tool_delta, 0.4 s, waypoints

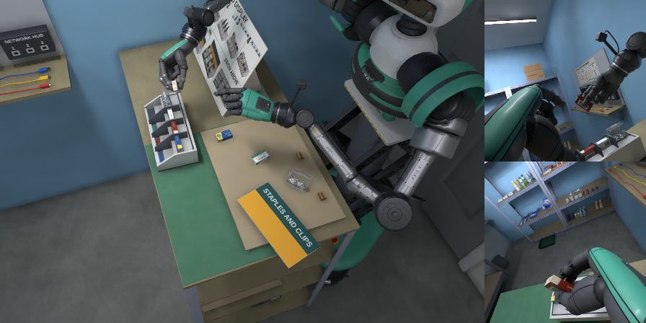R -172 832 844, 18 50 -85, -98 20 -9, 9, tips 15 34 124, 24 57 126, 7 58 125, -10 42 56, -22 42 51. L -13 832 781, -71 58 39, 65 76 6, 56, tips 15 2 124, 15 -95 126, 6 -44 74, -10 -41 67, -21 -39 60. Base. Camera 1926, 2 82 57, 100 -3 0

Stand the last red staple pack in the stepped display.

R484539533491454483491t502514496i498492497m499494497r500500500l500500500 L463585460460501509501t500499500i500500500m500500500r500500499l500500500 B500500500
